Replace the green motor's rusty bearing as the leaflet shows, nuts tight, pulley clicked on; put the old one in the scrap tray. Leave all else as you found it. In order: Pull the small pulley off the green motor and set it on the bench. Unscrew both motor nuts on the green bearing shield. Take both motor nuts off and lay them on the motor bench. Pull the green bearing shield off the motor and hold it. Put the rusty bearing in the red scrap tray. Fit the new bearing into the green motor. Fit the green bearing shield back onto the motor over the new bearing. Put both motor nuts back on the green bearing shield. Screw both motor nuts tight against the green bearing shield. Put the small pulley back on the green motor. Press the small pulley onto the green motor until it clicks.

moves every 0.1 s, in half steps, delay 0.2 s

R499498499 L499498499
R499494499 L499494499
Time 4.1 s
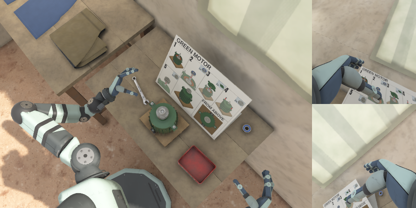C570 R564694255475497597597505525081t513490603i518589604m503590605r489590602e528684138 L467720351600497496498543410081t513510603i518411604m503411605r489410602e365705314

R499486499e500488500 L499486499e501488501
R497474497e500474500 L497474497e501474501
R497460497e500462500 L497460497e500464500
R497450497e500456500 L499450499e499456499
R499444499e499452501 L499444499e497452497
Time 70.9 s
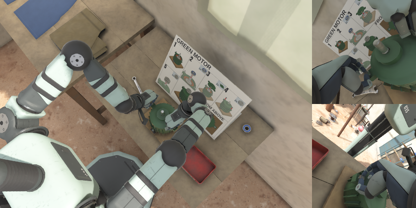C570 R506755311496600498413495451003t514527590i515549592m505536556r492534551e501679271 L482753341503600504438505422003t515473589i515451592m505463556r492466550e435651339

R497498497499406499500t501504499i501494497 L499500499501448501500t500496499i501506498
R499498499500438500500t500501500i500498499m500501500r500501500 L499502499500466500500t500498499i500502499m500500501
R499498499500476500500t500499500i500501500m500500501r500500501 L499502499t501500500i500499500r500500501
Lt500501500
Rt500499500 Li500498500
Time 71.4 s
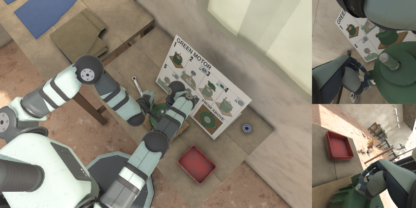C570 R506755311498600495476495403003t514527590i515549592m505537554r492534549e490685279 L482753341501600505477505403003t514473590i515452592m506464554r492466548e442656331

Rt500498500i500500499 Lt500502500
Rt500497500i500502499 Lt500503500i499497499
Rt499496500i499506499m500500502r500500502 Lt500505500i499496499
Rt500497500i499506499m500500505r500500504 Lt500503501i499495500m500500502r500500501
Rt500499501i499504500m500500505r500500504 Lt500500501m500500504r500500504
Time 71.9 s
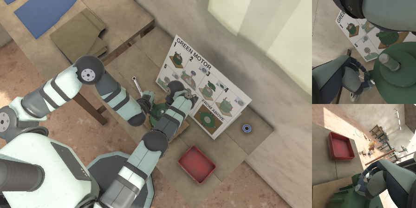C570 R506755311499600495478495403007t514525590i515552592m505537555r492534550e489685279 L482753341501600505478505403006t514475589i515449592m505463555r492466549e442656331

Ri500501500m500500505r500500503 Lm500500505r500500504
Rt500501500i500499500r500500502 L499496499m500500504r500500504
R499496496 Lm500500503
Rr500500501 L499496499r500500502
hold
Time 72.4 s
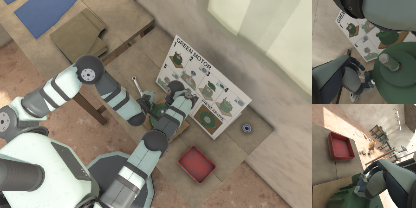C570 R506755311499600495477495403011t514523591i514557592m505536561r492534554e489685279 L482753341501600505478505403011t514477590i514444591m505464560r492466554e442656331

Lm500500501
hold
R497498497500504500500 L499500499500504500500
R497498497500542500500 L499500499500540500500
R496500498500584500500 L500500500499582499500
R497498497501600499500 L497498500500598497500
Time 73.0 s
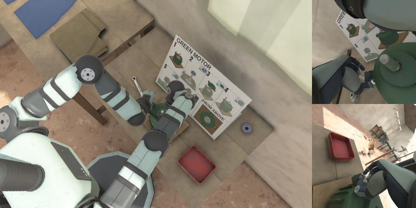C570 R506755311499600495476495403011t514523590i514556592m505536562r492534555e490685279 L482753341501600504477505403010t514477590i514444592m505464562r492466555e442656331

R499498499501594499500 L497498500500594497500
R499496499500590500500 L499498499497588497500
R499498499500588500500 L500498497497586497500
R499498499500586500500 L500496497497586497500e431510558
R499498499501594501500 L503496497497596497500
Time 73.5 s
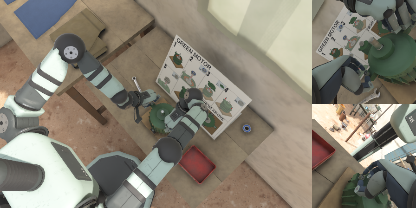C570 R506755311496600497413495451011t514523590i514556592m505536562r492534555e501678271 L482753341504600503415505448010t514477590i514444592m505464562r492466555e426649347

R500498497503606500500 L503498497497606497500
R501498499503610500500 L503498497499610496500
R503498497500614500500 L500498497499614496500
R503498497500612500500e515442452 L499498496497614497500
R501498499501612499500 L499500499497612500500
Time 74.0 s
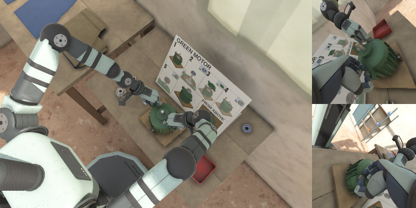C570 R506755312495600502408495539011t514523590i514556592m505536562r492534555e508660261 L483753341505600499406505534010t514477590i514444592m505464562r492466555e415652356

R500500497501612499500 L499500499499612499500
R500500497501612499500 L496500496499610499500i500501500
R500500497501608499500t500503500i500496500 L496500496497606500500t500496500i500504500
R500500497501600499500t501504500i501495500 L496502496499598501500t500495500i500505500
R499500499501580499500i501495500 L494502497500578500500i500505500
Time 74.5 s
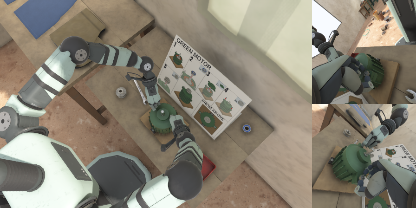C570 R507755312498600504487496599011t514523590i514556592m505536562r492534555e509647252 L483753340502600495482505598010t514477590i514444592m505464562r492466555e428663350

R499498501500542497500t500503500i500495500 L496500498500540500500i500505500
R499498501500510497500i500495500 L496498498500508500500t500503500i501505500
R499498501501494499500t500497500i501495500 L497498497500494500500t500502499i500501499
R499500501500478500500t500499499i500499499 L499498499500478500500t501499499i501502498m500500499r500500499
R499500501499444501500t501503498i501497498m500500499r500500499e528514471 L499500501501446501500t501495498i501504497m500500497r500500497
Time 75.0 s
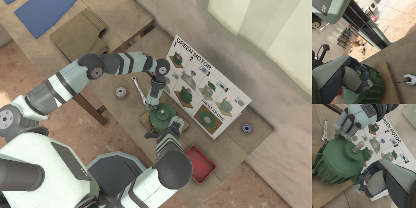C570 R507755311502600505541495591004t514527591i515550592m505536562r492534555e504644257 L482754340498600495535506593004t514473590i515450592m506464562r492466555e436673343

R497500500499414501500t501506497i501496497m500500497r500500497 L497498500501416501500i501505497
R497498500501398501500t501506497i501495497 L497496500501400501500t501495498i501507497m500500497
R497496500503386500500t500507498i501494497m500500497 L499496501501390501500m500500497r500500498e434444544
R496496501503382500500m500500497r500500498 L499496501501388501500t501494498r500500498
R494496500500380500500r500500498 L496496501501384501500t500494498m500500497r500500498
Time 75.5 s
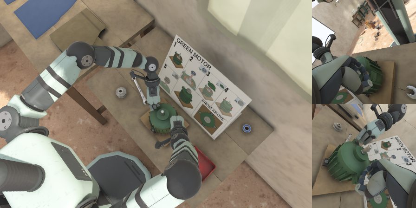C570 R507756312499600504486496599003t515527589i516548591m505536559r492534553e509647252 L483754340501600495481505598003t515473590i516451591m506464559r492466553e428663350

R494498500500380500500m500500497r500500498 L496498501501384501500r500500498
R496498498500380500500r500500498 L496498501501386501500
R494498497500382500500 L497498500501388501500m500500498r500500498
R494500497499382499500m500501498r500501498 L496498498503386503500e520486483
R496500496499392499500 L496500498503396503500
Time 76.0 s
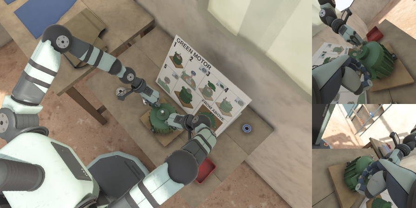C570 R506755312495600502407495535003t515527590i516548591m505536555r492534550e508661261 L483754341504600498406505533003t515473590i515451591m506464555r492466550e415652356

R497498497500404500500 L494500500504408502500m500499499r500499499
R497498497499422501500m500501499r500501499 L496500498503424500500
R497496497499450499500 L497496497503452500500
R496494498499474499500 L499494499503476500500
R496490498 L497492500501490501500i501507497m500499499r500499499
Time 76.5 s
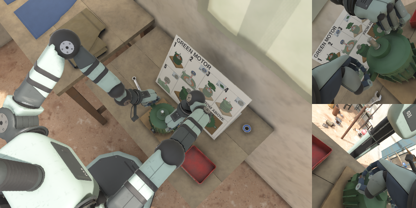C570 R506755311495600497416495446003t515528590i516549592m505538553r492535548e500680271 L482753341505600502415505447003t515473590i515451592m506463553r492466548e425649348

R496488498 L499490499
R497486497 L499488499
R497482497 L499484499
R497478497 L499478499
R496476496 L500476497
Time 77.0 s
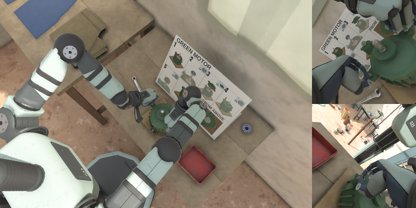C570 R506753311496600496423495437003t515528590i516549592m505538553r492536548e499680273 L482751341504600503422505438004t515473590i515452592m506462552r492464547e428648345

hold
hold
hold
hold
hold
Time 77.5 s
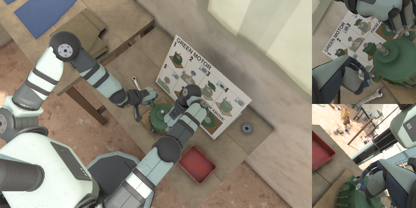C570 R505749311496600496422495437003t515528590i516549592m505538553r492536548e499676272 L482747341504600503422505438004t515473590i515452592m506462552r492464547e427645344

hold
hold
R480492461501512499500 L459490506500516500500
R459486423500526500500 L421484512500532500500
R447482404499536501500 L401490515499538499500e378496578
R446492405499538501500 L405506513499540499500
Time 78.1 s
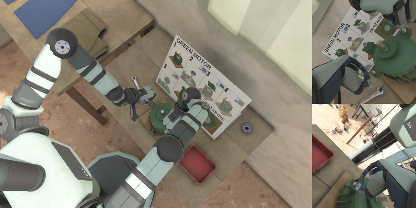C570 R504749306496600497419495442003t515528590i516549592m505538553r492536548e499672272 L477746342504600503417505444004t515473590i515452592m506462552r492464547e423644346

R457524420500540500500e460454513 L428538511497538497500
R470558437500538500500e499494499 L456570506499534499500
R487584457500532500500e527530491 L480588505500528500500
R495598472501526501500 L491594503501526499500
R495602483501524501500 L492596500501524499500
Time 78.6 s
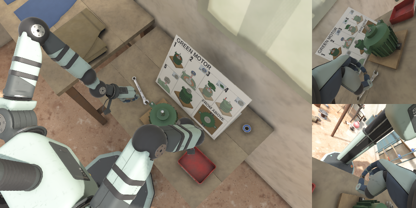C570 R492755287496600498404495472003t514528590i516549592m505538553r492536548e491654275 L458756346505600501404505474004t515473590i515452592m506462552r492464547e396652364

R492596486500524500500 L489592500500522500500
R490584487500520500500 L490578498499518499500
R493566490501514499500 L493558498500512497500
R497544494501508499500t502505498i501493496 L497538497501506499500
R500524497t501504499i500495498 L500522497500502500500t500495498i501505497
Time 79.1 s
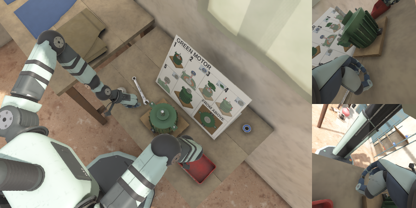C570 R491780283494600499400494492003t514528590i516549592m505538553r492536548e499671273 L456780346505600500400505493004t515473590i515452592m506462552r492464547e398673367

R500510497t500501499i500498499 L501510499t500498499i500502499
Rt499500500i501500500 Lt500501500i500499500
Rt499500500i500501500 L499498499
Rt500499500i500501500 Lt500501500i500499500
R499498499i500501500 Lt500501500i500499500
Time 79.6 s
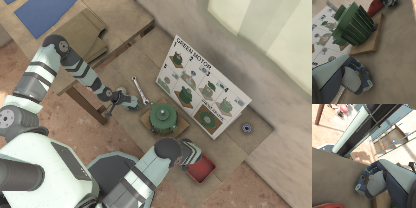C570 R491786283495600500400495495005t514526590i516549592m505538553r492536548e500677272 L456785346505600500400505495005t515474590i515451592m506462552r492464547e400678367

Rt500497500i500503499 Lt500504500i500497500
Rt500495499i500505499 Lt500505500i499494499m500501503r500501502
Rt500497500m500500501r500500501 Lt500503500m500501505r500501504
Rt500499500i499503500m500499504r500499504 Lt500500501r500501506
R499496499m500500505r500498505 L500496497t500498500i500499500m500500505
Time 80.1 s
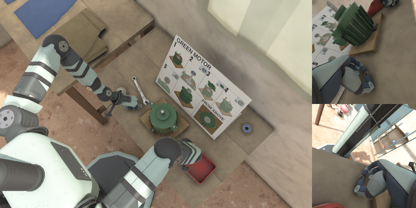C570 R491785283495600500400495495011t514522590i515554591m505538553r492536548e500677272 L456784346505600500400505495012t514478590i515446592m506462554r492465548e399678367

R500480497t500501500m500500505r500498505 L500480497m500500505r500501504
R500464497m500500505r500499504 L499462499
R500456497m500499504 L499454499m500501503r500500502
R497458497m500499503 L499458499
R497472497 L499474499
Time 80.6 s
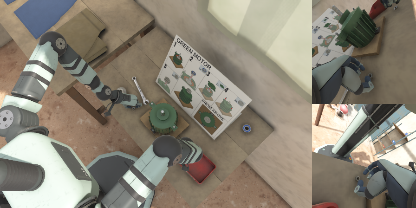C570 R491780283495600500400495495011t514523590i515556591m505537560r492533554e499674272 L456779347505600500400505495011t514477590i514444591m506463561r492467554e399674367

Rr500500501
L500498497
hold
R500500497
hold
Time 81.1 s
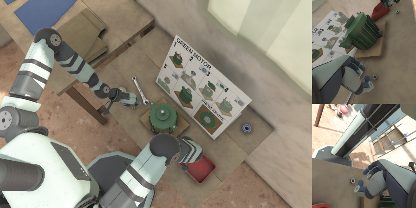C570 R491776283495600500400495495010t514523590i515556591m505537562r492533555e498668273 L456775347505600500400505494010t514477590i514444591m506464563r492466555e397669367

hold
hold
hold
R501500499
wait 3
Lt500501501i500499502
Lt500506507i498493508
Lt500518513i498480513
Lt501526512i499474510
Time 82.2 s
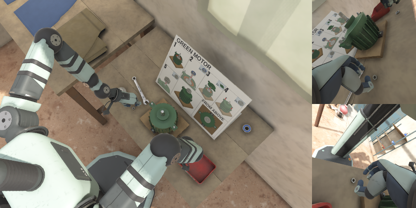C570 R491776283495600500400495495010t514523590i515556591m505537562r492533556e499669273 L456775346505600500400505494011t514477591i514443593m506464563r492466555e397669367

Lt498527506i500477504
Li501487499
hold
hold
Li500499500
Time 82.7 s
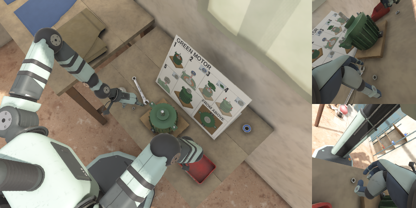C570 R491776283495600500400495495010t514523590i515556591m505537562r492533556e499669273 L456775346505600500400505494058t513509604i513412604m506464563r492466555e397669367

hold
Rt500500501i500501501
Rt501497505i499505506
Rt500486512i498516513
Rt499475513i498527512
Rt500471508i499523506
Rt499480502i501516499
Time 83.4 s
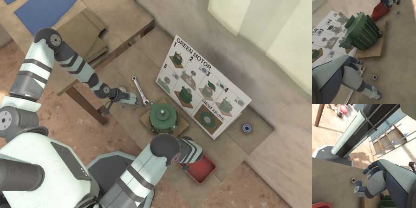C570 R491776283495600500400495495018t515519596i513563599m505537562r492533556e498669273 L456775346505600500400505494060t513510603i513411604m506464563r492466555e397669367

Rt499490498
hold
hold
R508482500496524510500t499507501i499498501 L504460502485486493500t500494501i500502501
R516464502491548522500t499510501i499494501 L508420506469472488500t500491501i500506501e438464507
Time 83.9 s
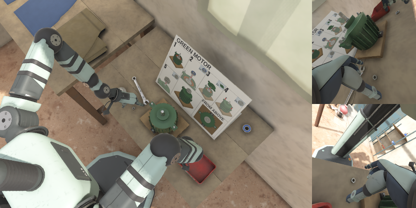C570 R491776283495600500400495495060t513490603i513589604m505537562r492533556e499669273 L456775346505600500400505494060t513510603i513411604m506464563r492466555e397669367

R521456499489558527500t500513501i500491501 L511404506464466485500t500492501i500509502
R520456498489560527500t500507501i500490501 L511404503462464484500t500498500i500504501
R518456499491558525500t500506500i500490500 L516410502462464484500t500494501i500507501m500500499r500500499
R518456499491558525500t500505500i500495500 L521418499462466484500t500499500i500501500m500499500r499500500
R520458500489558527500i500496500 L534434489461466485500i500499500
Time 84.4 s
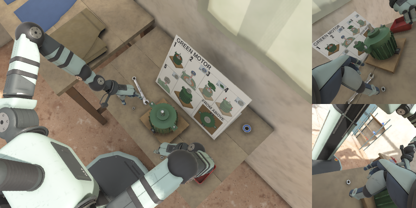C570 R494768283477597498408479534044t513502604i513579605m505537562r492533556e511667259 L459757347519596478405512470048t513502605i513418606m506464563r492466555e382661368

R521460499489558527500t500504500i500496500 L549450478461464485500t500496500i500503500m500500499
R521460499491558525500t500507500i500492500m500500498r500500498 L564470469462464484500t500500499i500500499m499500500
R521460499491558525500t500499500i500499500m500500501r500501500 L573488461464468485500t500499500i500499500r501500500
R523460501491558528500t500498500m500500501 L577498456466468485500t500502500i500499500m500500501
R525464501491558528500r500500501 L573502458471472487500
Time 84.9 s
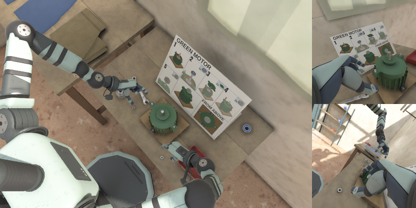C570 R499758284457590506441467574034t513508604i513571605m505537562r492533556e520664240 L468741344541581458420509440043t513498605i513422606m506463562r491466555e380660368

R527466502489558527500 L546502470480482491500
R527466502490558524500
R528468506490558524500
R531470509491558525500
R535474511489558527500
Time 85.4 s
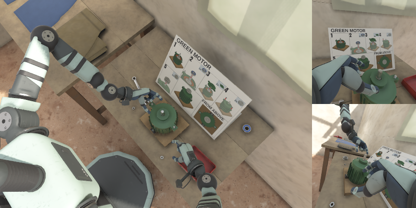C570 R506747285444578527502468595034t513507604i513571605m505537562r492534556e523660224 L486740334559564451436500423045t513500605i513421606m505463563r492466555e395666367

R539476509489558527500
R542478512491558525500
R544478514490558524500
R541478514488558525500
R538478514490556524500
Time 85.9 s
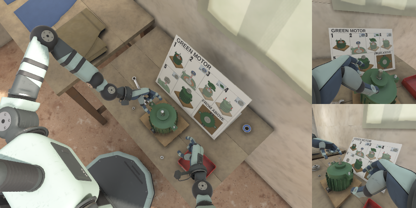C570 R517740289447568551557484581034t513507604i513571605m505537562r492534556e522654214 L485740335559564451436500423045t513500605i513422606m505463563r492466555e395666367

R522486509494534514500
hold
R499500499500502500500
hold
L499498499
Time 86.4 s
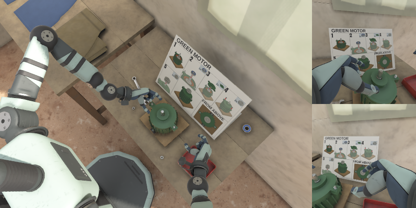C570 R525736292457564564583501555034t513507604i513571605m505537562r492534556e520648213 L485740335559564451436500423045t513500605i513422606m505463563r492466555e395666367

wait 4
R497498500
hold
hold
hold
L513516488t500499500i500501500
L529534475t500494500i500505500m500500499
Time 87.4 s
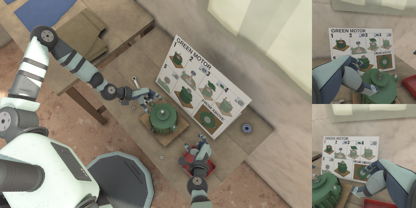C570 R525736292458564564584500555034t513507604i513571605m505537562r492534556e520648213 L485740335559564451436500423045t513500605i513422606m505463563r492466555e395666367

L535538472t500499500i500499500e548540490
L530532477t500497500i500501500e541534488
L520524481t500502500i500498499e536522488
L513516485t500502500m500500501e524518491
L506508492
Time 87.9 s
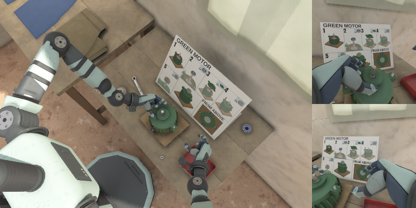C570 R525736292458564564584500555034t513507604i513571605m505537562r492534556e520648213 L492747330559564451436500423041t513497605i513423606m505463562r492466555e404673365

hold
hold
Lt500499500i500503500
Lt500496500i500507500
L497500500
Li499506500
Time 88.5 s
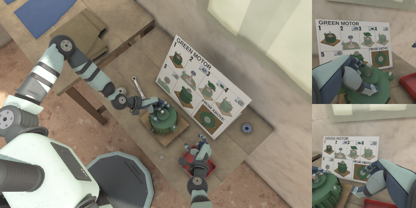C570 R525736292458564564584500555034t513507604i513571605m505537562r492534556e520648213 L494750328559564451436500423042t513498605i513424605m505463563r492466555e407675364

Lt500497500i499506500
Lt500502500i500506500
Li500505500
Lt500491500i501509500m500500499
Lt501472496i503525494m500500497r500500498
Lt503457489i505539485
